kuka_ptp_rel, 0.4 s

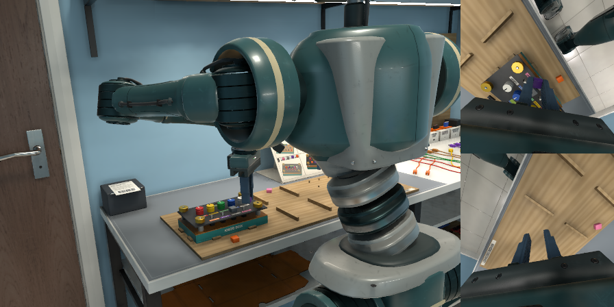R joints 61 60 -69 126 -104 94 106, 356 -230 124, 0 0 -100, 69 73 0, 27. L joints 88 29 -105 123 79 -78 -43, 321 69 101, 0 0 -100, -65 76 0, 17. Torso joints 416. Base. Camera -488 539 448, 86 -45 -24, -48 -88 -6

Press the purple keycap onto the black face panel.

R: PTP_REL {A1 1.07, A2 0.18, A3 -1.29, A4 -0.06, A5 0.26, A6 -0.61, A7 0.11}
L: PTP_REL {A1 0.58, A2 8.16, A3 0.47, A4 -0.82, A5 1.11, A6 -0.04, A7 25.75}
L: GRIP(0.5)
